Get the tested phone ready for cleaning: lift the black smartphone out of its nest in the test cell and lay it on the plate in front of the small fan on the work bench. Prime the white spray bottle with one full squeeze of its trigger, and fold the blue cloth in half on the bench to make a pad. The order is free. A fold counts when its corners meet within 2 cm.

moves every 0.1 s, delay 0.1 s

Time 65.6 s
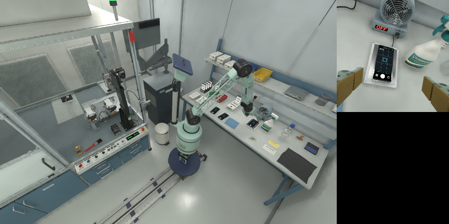C545 R752814544555582515559474423128e651639525

R460515520492499518500
R460515521493499518504
R459516522494499519500
R458516523495499520500
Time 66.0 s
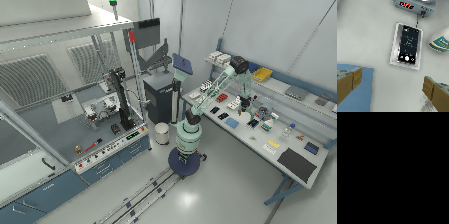C545 R735819552533594506565481427132e649639534

R461514521496499520500
R464513519498499519500
R473510514499499515500
R483506509500499511503
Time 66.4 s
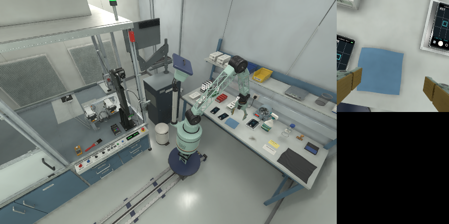C545 R719825560508600500569494428132e652642541

R491503505501499507500
hold
hold
hold
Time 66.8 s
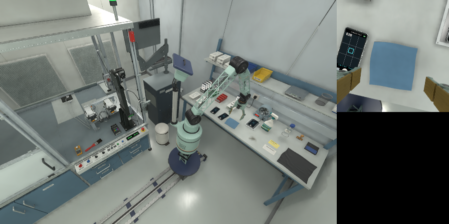C545 R715826562500600500570500429135e654643541

hold
hold
R502503499500500500493
R504508496500500500473
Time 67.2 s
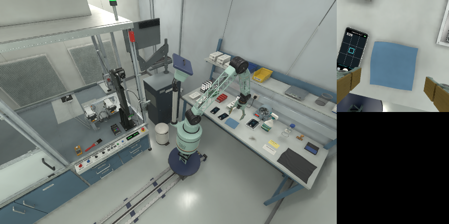C545 R716826562500600500570500429135e655643541

R508514493
R511520490500500500460
R513524488500500500466
R513525487500500499460
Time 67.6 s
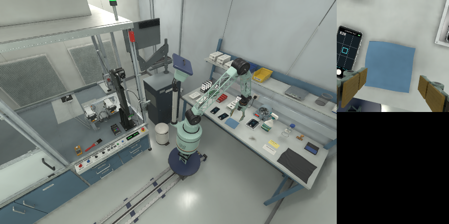C545 R720834559499600500570501429098e663649540

R513525487500500499472
R513525487499501499463
R513525488
R511523489500500499483
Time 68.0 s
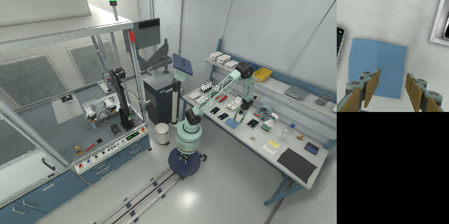C545 R725844553499600500570501428053e671655539

R509520491
R505516495
R502513499
R500511500
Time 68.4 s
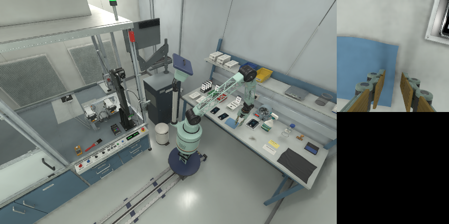C545 R729853550499600501570501428036e680663538

R500507500
R500504500
hold
hold
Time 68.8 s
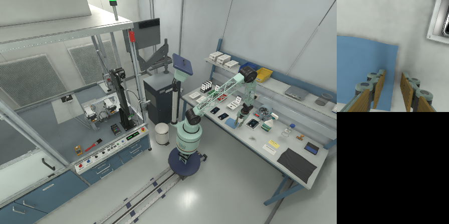C545 R729856550500600500570500428036e681664538

hold
R498502501499500500492
R497502503499500500484
R496503504
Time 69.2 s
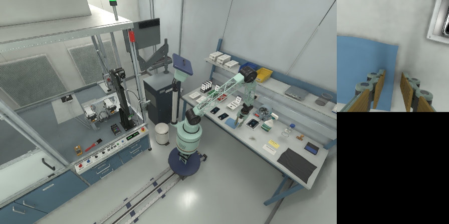C545 R729856550500600500570500429036e681664539

R496503503500500500477
R496502503
R497502503500500500494
R497502504500500500494
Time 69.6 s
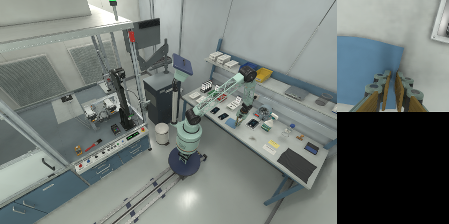C545 R727856552500600500570500429009e680664540

R497502503
hold
R499502501
hold
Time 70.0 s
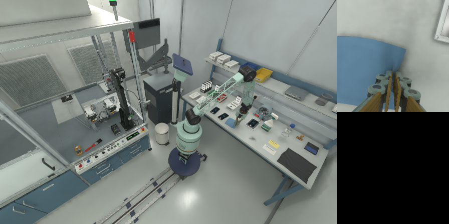C545 R726857553500600500570500429005e680664541

R500501501
R499498501
R498495502
R497488504
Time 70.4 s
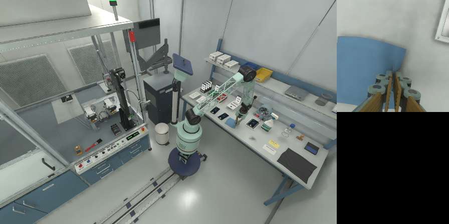C545 R726855553500600500570500429005e679663541

R495481506
R491477509
R488478512
R486481515
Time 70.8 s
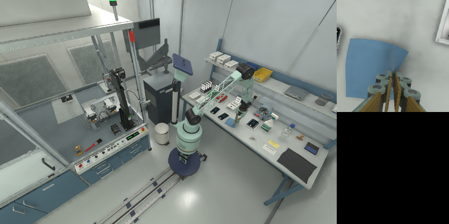C545 R722846557500600500570500429005e671656542

R484486517
R482494518
R482503519
R484510517
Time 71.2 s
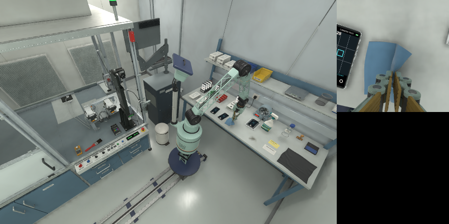C545 R714843565500600500570499429005e665653547

R487515514
R490517510
R493516507
R496512504
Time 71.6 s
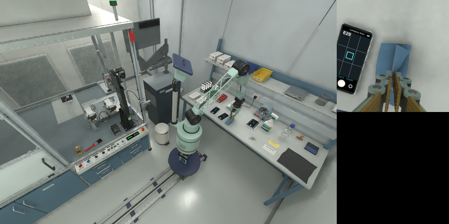C545 R710850570500600499570500429005e668657553

R498507503
R499503501
hold
R500500500
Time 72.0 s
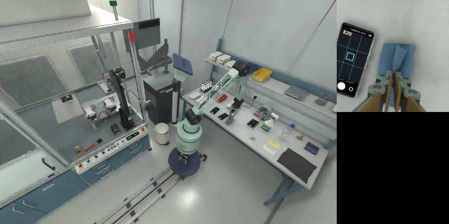C545 R709852570500600500570500429005e669658554

hold
hold
R500499500499500498500
R500498499497500497500
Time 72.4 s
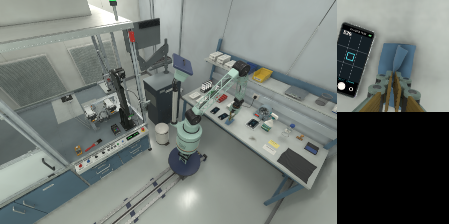C545 R709852570501600500570499429005e669658554

R500497499495500496500
R501497499494500494500
R500496500493500494500
R499496500493500494500
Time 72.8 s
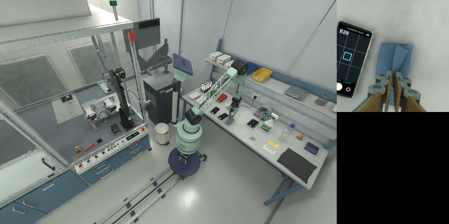C545 R709851570508599492570489429005e665656559

R501496500493500493500
R501495500492500493500
R501494500491500493500
R501494500490500491500
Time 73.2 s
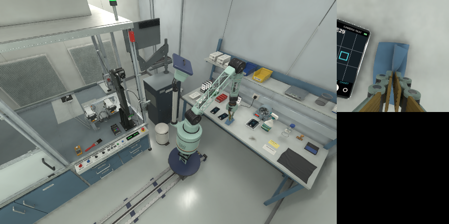C545 R709849570517597482568475431004e661656565

R501494500490500490500
R501493500489500490500
R501494499489500490500
R501495500491500492500
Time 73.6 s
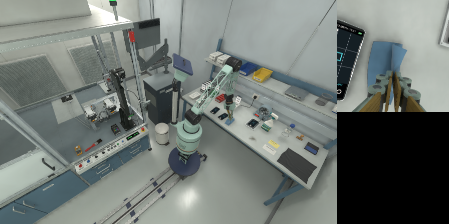C545 R710846569531590469563456436004e656657576

R501497500494500495500
hold
hold
R500500500499500499500
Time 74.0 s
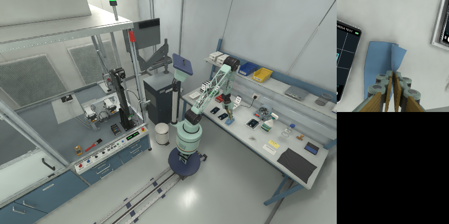C545 R710845569535587465561450438004e655658580

hold
hold
hold
hold
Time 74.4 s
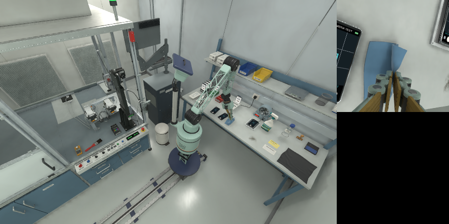C545 R710845569535586464561450438004e655659580

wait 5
R499501501499500499500
R498503502497500497500
R496506504494500494500
R494507506491500492500
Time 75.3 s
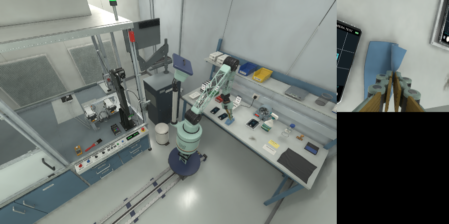C545 R709846570538584462559446440004e655662586

R493509507489500490500
R494510507489500489500
R495511506489500490500
R495510505490500490500
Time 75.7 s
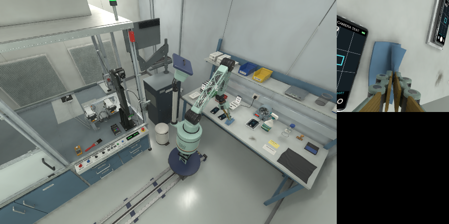C545 R706850573549572450550431449004e653675604

R497507504492500492500
R498504502495500495500
R499502500497500498500
hold
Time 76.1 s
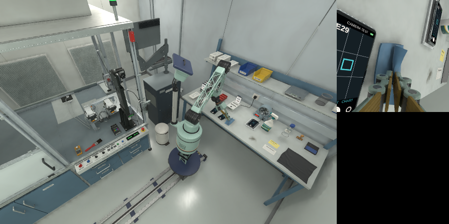C545 R705853574555562444543422455004e652683614

hold
hold
hold
hold
R499499501500500500504
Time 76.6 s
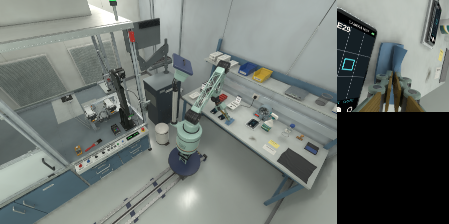C545 R705853574555561444543421456004e652683614

R498498502500500500520
R496496503
R495494505500500500525
R494490507
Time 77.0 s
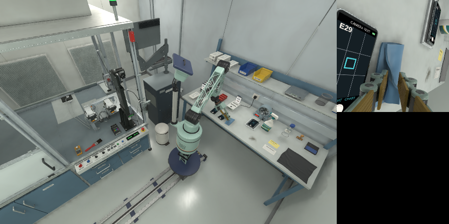C545 R704851576555561444543421456034e650682614

R493487508500500500513
R493485507501500502500
R495484506503500504513
R498485502507501507500
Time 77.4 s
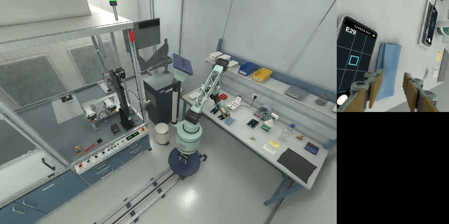C545 R701845579554564445545423455056e644674611

R500487499510501510516
R503487496513500512500
R504487497514500513516
R504487496515501514500
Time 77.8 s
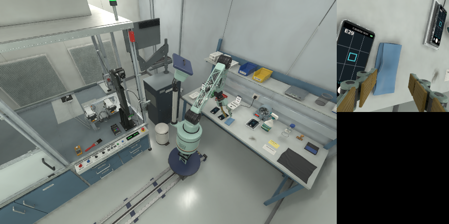C545 R701839578542580457556440443081e644658591

R504487497515501514516
R504487496513500513500
R504489497512500511500
R504491498512500510513
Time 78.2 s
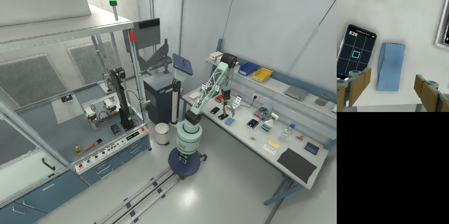C545 R703834576526593473565462434097e644647571

R503491497511500510500
R503491497510500509500
R503492498509500509512
R503492498509500509500
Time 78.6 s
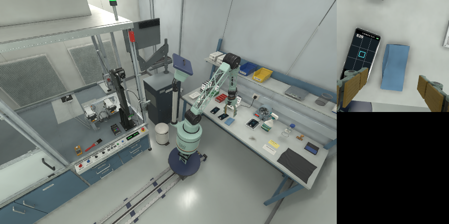C545 R704830575513598486569481430119e645642558

R502492497509500509500
R502493498509501508504
R502495499507501507500
R502497499505500504500
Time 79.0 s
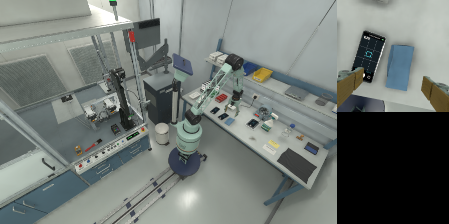C545 R705826574502600498570497428126e647641550

R501499500
R500499500501500501500
hold
hold
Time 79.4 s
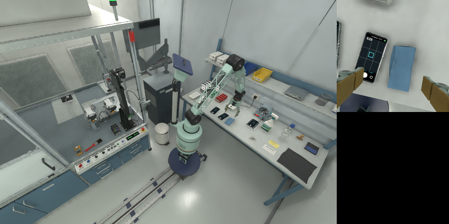C545 R705826575500600500570500429126e648641549

hold
hold
hold
hold
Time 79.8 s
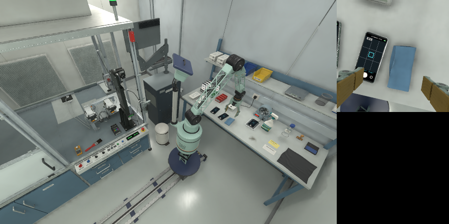C545 R705826575500600500570500429126e648641549

hold
hold
hold
hold
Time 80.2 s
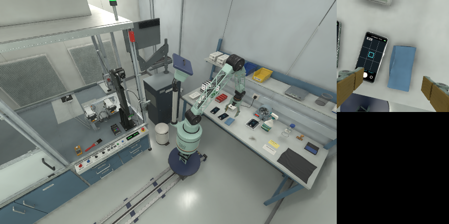C545 R705826575500600500570500429126e648641549

done
